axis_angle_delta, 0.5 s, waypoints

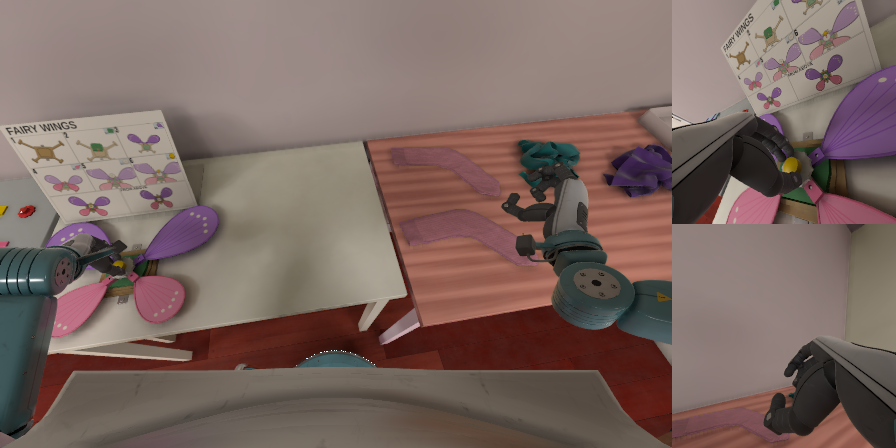R 468 -344 196, 79 20 -57, 55 -64 54, 17, tips 17 25 106, 17 70 108, 6 44 74. L 370 484 48, 1 0 -100, -69 -72 -1, 25, tips 15 -27 125, 24 -67 125, 7 -67 125. Base. Head 0 60. Camera 168 0 574, 50 0 -87, 0 -100 0

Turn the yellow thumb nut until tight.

right position: 0.0 0.0 0.0; gripper: 1.7; thumb: 0.0 -0.1 0.0; index: 0.0 0.0 0.0; middle: 0.0 0.0 0.0
left position: -0.1 -0.1 -0.1; rotation: 0.02 0.01 1.00 12.7; gripper: 1.8; thumb: 0.0 -0.1 -0.1; index: -0.1 0.4 0.0; middle: 0.0 0.8 0.0
base: 0.0 0.0 0.0
head: -0.1 0.0
